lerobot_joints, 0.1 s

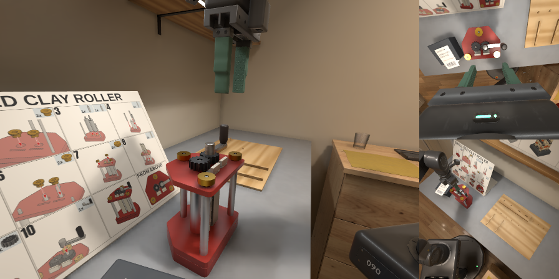R joints 13 17 80 0 82 27, 464 -158 291, 0 -1 -100, -64 -77 0, 60. Torso joints 424. Base. Camera 561 150 291, -20 -94 -28, -98 19 4
{"j1.pos": 12.6, "j2.pos": 16.9, "j3.pos": 80.4, "j4.pos": -0.3, "j5.pos": 82.4, "j6.pos": 27.3, "grip.pos": 55, "t1.pos": 423.6, "forward.pos": 0.0, "left.pos": 0.0, "turn_left.pos": 0.0}

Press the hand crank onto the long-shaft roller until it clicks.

{"j1.pos": 12.6, "j2.pos": 17.0, "j3.pos": 80.7, "j4.pos": -0.3, "j5.pos": 82.2, "j6.pos": 27.3, "grip.pos": 55, "t1.pos": 423.6, "forward.pos": 0.0, "left.pos": 0.1, "turn_left.pos": 0.0}
